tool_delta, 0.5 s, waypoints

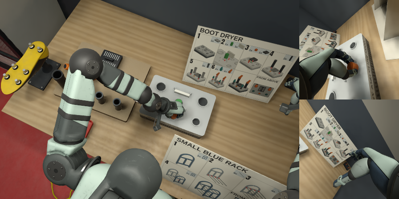R 453 750 287, 0 100 0, 24 0 97, 81, tips 13 -10 103, 18 89 104, 3 90 105, -11 90 102. L 112 1021 307, -1 100 -3, -98 -1 -20, 22, tips 12 -22 104, 19 -55 105, 4 -58 105, -8 -36 47. Base. Camera 1124, 1 94 35, 100 -1 0

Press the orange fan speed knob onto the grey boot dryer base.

R500500500499500500500 L500500516500500500485t501483494i499506498m500511496r500500500 B500500500
